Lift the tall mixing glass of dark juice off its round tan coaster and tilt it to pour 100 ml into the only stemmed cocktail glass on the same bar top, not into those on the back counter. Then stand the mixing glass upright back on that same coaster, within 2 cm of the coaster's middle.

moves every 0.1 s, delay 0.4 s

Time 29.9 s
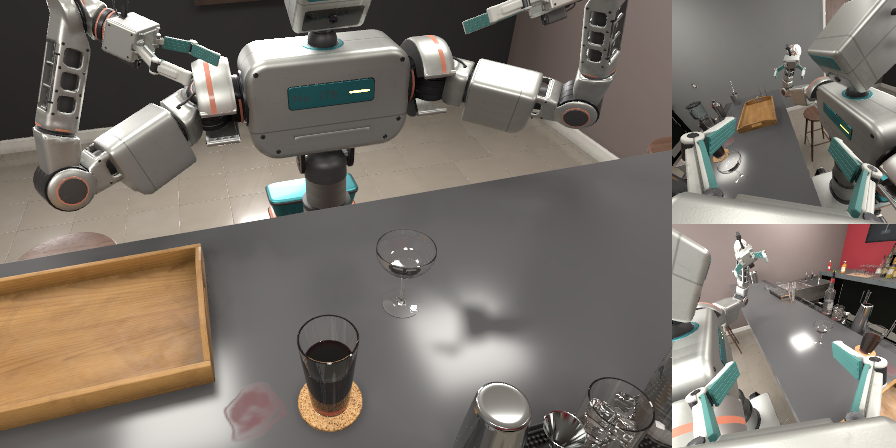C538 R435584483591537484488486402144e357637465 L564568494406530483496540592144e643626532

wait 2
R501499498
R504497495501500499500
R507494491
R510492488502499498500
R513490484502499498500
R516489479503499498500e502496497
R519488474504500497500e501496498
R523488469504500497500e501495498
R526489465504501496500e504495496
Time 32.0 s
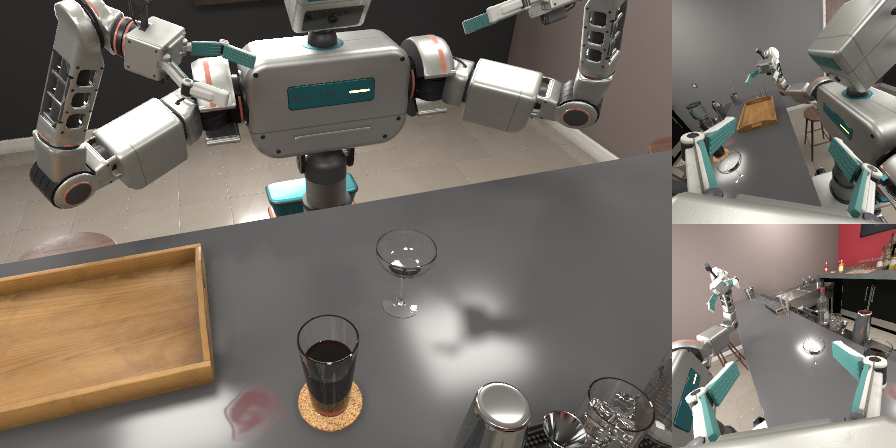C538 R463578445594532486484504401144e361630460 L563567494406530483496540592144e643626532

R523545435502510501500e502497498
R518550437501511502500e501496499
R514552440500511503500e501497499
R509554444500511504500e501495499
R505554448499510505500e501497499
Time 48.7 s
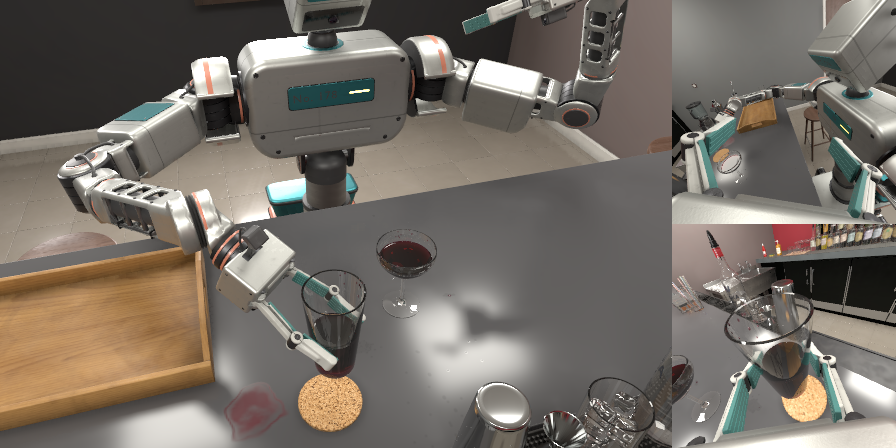C538 R498640363577544455449501414071e384626446 L563568494406530483496540592144e643626532

R499509500
R499506500
R500504501
R500503501
hold
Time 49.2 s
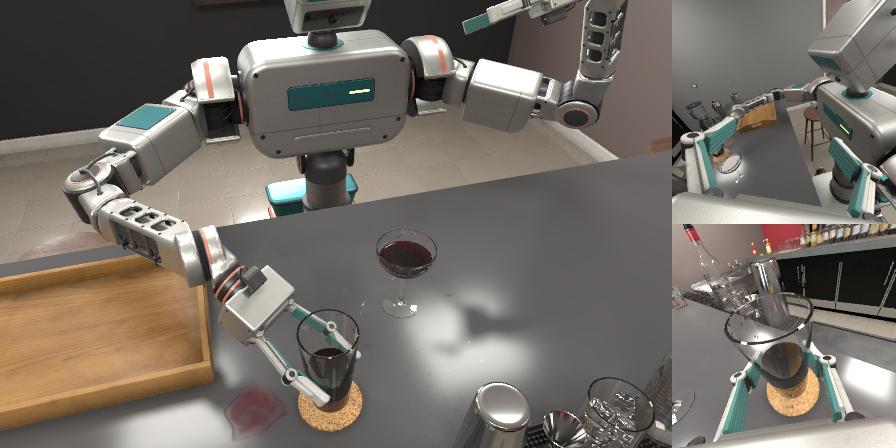C538 R497652360576544452447500415071e383631446 L563568494406530483496540592144e643626532

hold
hold
R500501500500500500540
hold
hold
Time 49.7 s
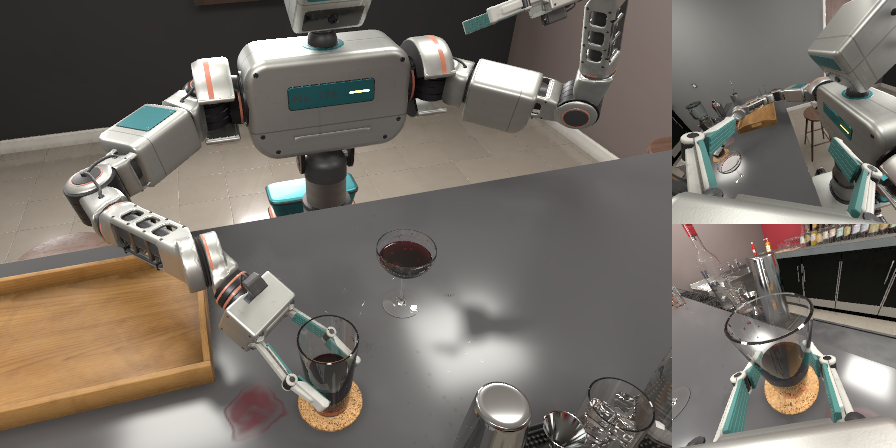C538 R497654360576544452447500415071e383632446 L563568494406530483496540592144e643626532

hold
hold
hold
R498499502500500500533
R495497504
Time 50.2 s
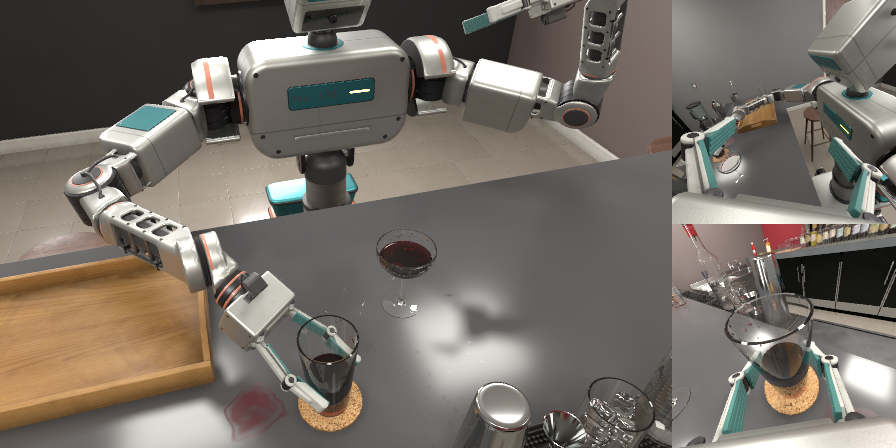C538 R497654360576544452447500415097e383632446 L563568494406530483496540592144e643626532

R488493507
R481488512
R474482517
R467476521
R464472523
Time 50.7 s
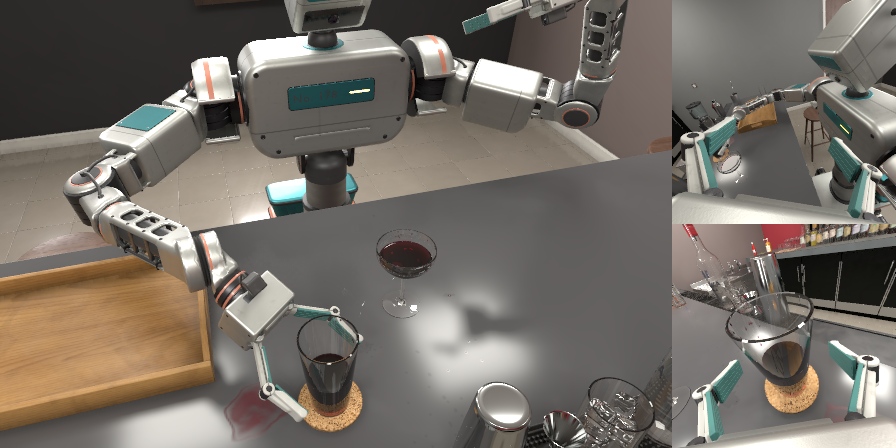C538 R496654361576544452446500416144e381632447 L564568494406530483496540592144e643626532

R463469524
R466469522
R470471520
R476476516e479486516
R483483511e486490512
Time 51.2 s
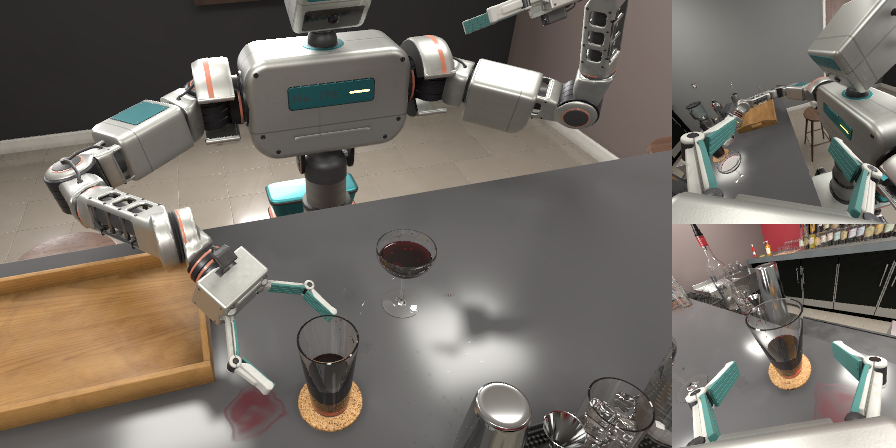C538 R483644369576544452446500416144e368627455 L563567494406530483496540592144e643626532

R490490506
hold
hold
hold
hold
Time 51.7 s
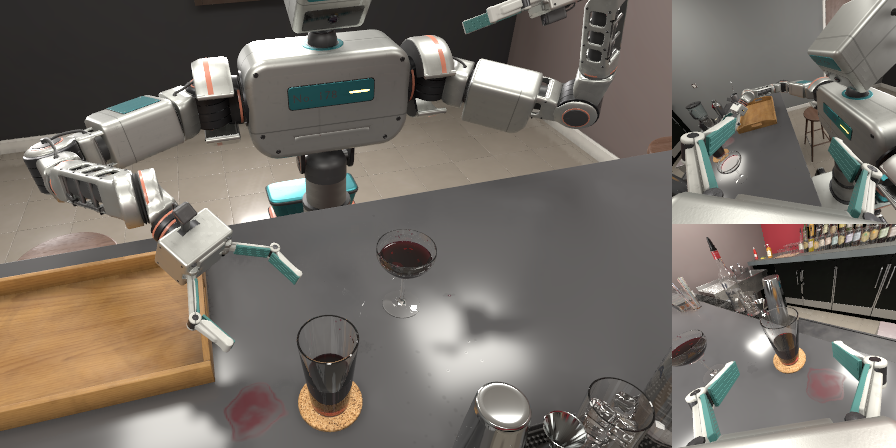C538 R472634376576544452446500416144e359623461 L563567494406530483496540592144e643626532

hold
R500500500
hold
hold
hold
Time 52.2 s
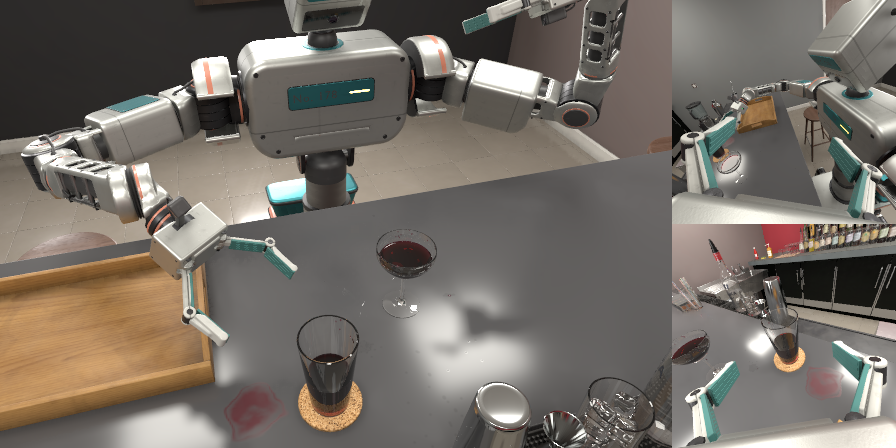C538 R471633376576544452447500415144e359623461 L563568494406530483496540592144e643626532

hold
hold
hold
hold
hold
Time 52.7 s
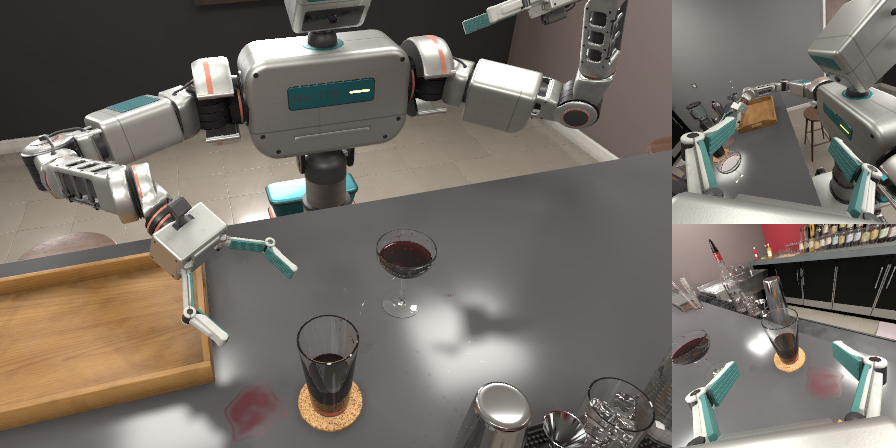C538 R471633376576544452447500415144e359623462 L563567494406530483496540592144e643626532

hold
hold
hold
hold
hold
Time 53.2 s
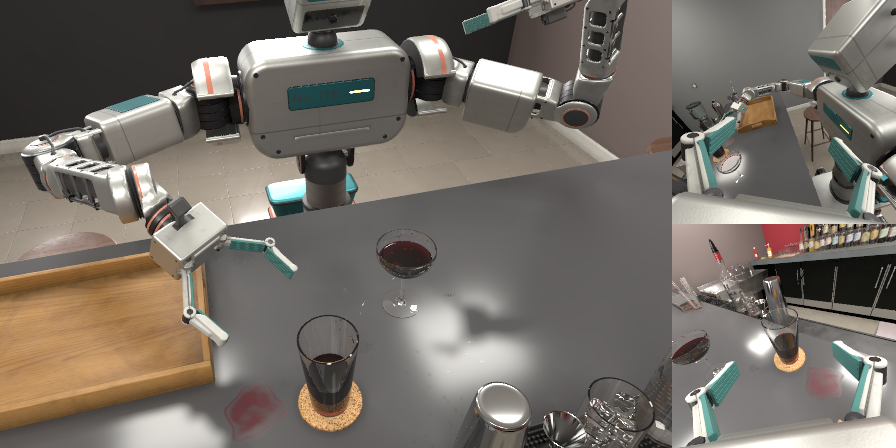C538 R471633376576544452447500415144e359623461 L563568494406530483496540592144e643626532

done
